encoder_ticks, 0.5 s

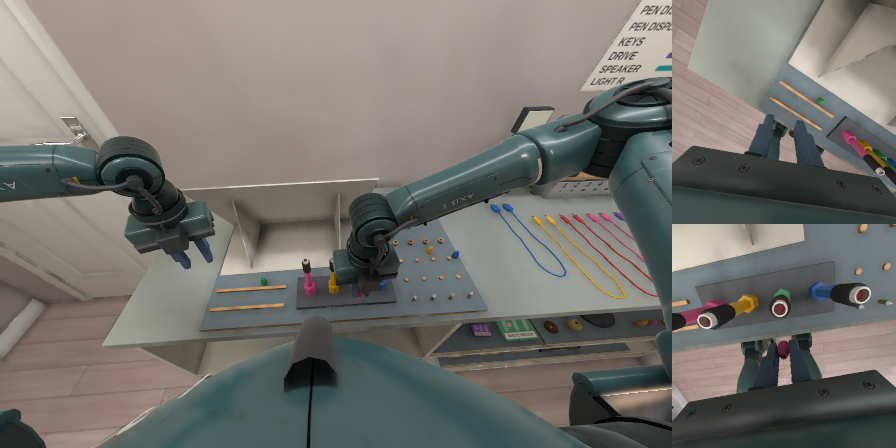R joints 102 26 -117 122 -93 66 -90, 336 -75 122, 0 0 -100, 6 -100 0, 15. L joints 116 56 -121 121 -85 77 -100, 391 247 193, 3 5 -100, 33 -94 -4, 29. Torso joints 408. Base. Head -4 46. Camera 110 -6 557, 70 -5 -71, -8 -100 0
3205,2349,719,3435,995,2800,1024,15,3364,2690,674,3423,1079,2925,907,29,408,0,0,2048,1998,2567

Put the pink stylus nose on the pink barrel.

3257,2215,844,3254,1163,2900,753,0,3364,2689,674,3423,1079,2925,907,29,407,0,0,2048,1999,2566
